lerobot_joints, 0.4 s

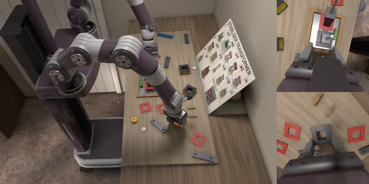R joints 15 50 22 79 25 25 91, 519 -268 52, 12 15 -98, 79 -62 0, 56. L joints -4 17 60 82 57 32 -138, 397 67 88, 0 -44 -90, -100 -1 1, 68. Torso joints 816. Base. Camera 428 -837 1007, -8 62 -78, 100 1 -9
{"right_j1.pos": 14.7, "right_j2.pos": 50.4, "right_j3.pos": 22.3, "right_j4.pos": 79.2, "right_j5.pos": 24.8, "right_j6.pos": 25.3, "right_j7.pos": 91.1, "right_grip.pos": 59, "left_j1.pos": -3.9, "left_j2.pos": 17.2, "left_j3.pos": 60.3, "left_j4.pos": 82.3, "left_j5.pos": 57.2, "left_j6.pos": 31.5, "left_j7.pos": -137.7, "left_grip.pos": 72, "t1.pos": 816.5, "forward.pos": 0.0, "left.pos": 0.0, "turn_left.pos": 0.0}

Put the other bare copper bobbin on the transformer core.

{"right_j1.pos": 8.6, "right_j2.pos": 36.6, "right_j3.pos": 23.9, "right_j4.pos": 91.2, "right_j5.pos": 23.3, "right_j6.pos": 26.4, "right_j7.pos": 89.9, "right_grip.pos": 48, "left_j1.pos": 1.7, "left_j2.pos": 15.6, "left_j3.pos": 54.3, "left_j4.pos": 89.4, "left_j5.pos": 48.9, "left_j6.pos": 26.8, "left_j7.pos": -121.8, "left_grip.pos": 73, "t1.pos": 816.6, "forward.pos": 0.1, "left.pos": 0.0, "turn_left.pos": 0.0}
